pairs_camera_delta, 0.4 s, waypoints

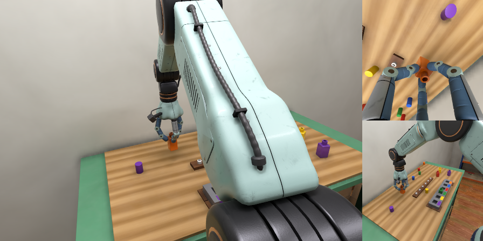R -35 63 848, 5 90 43, -39 -38 84, 25, tips 0 -16 145, 19 9 146, -22 11 146. Base. Camera 1376, -6 -91 -42

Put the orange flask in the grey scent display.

position x=+102 y=+6 z=-25 rotation rx=-0.3 ry=+0.8 rz=-0.4 grip=-15 thumb thumb_x=+0 thumb_y=+11 thumb_z=-5 index index_x=-24 index_y=-7 index_z=-12 middle middle_x=+24 middle_y=-7 middle_z=-12 | base forward=+0 left=+0 turn_left=+0.0
